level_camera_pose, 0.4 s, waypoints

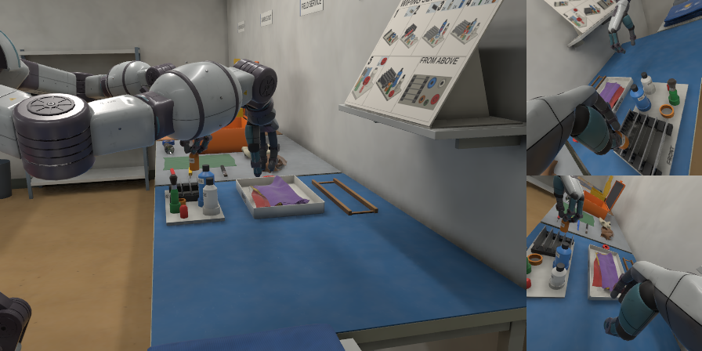R -9 282 1203, 0 100 1, 31 0 95, 44, tips 21 26 153, 30 90 154, 5 90 154. L -236 295 1532, -2 100 0, -91 -1 43, 10, tips 21 -43 153, 30 -70 153, 6 -76 155. Base. Camera 455, 0 25 97, 100 2 0
R498570551500600501531500595044t500500500i500500500m500500500 L441574633498600500409499543010t500500500i500500500m500500500 B500500500

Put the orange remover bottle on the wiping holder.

L434577594498600499410499543000t499495499m500505498
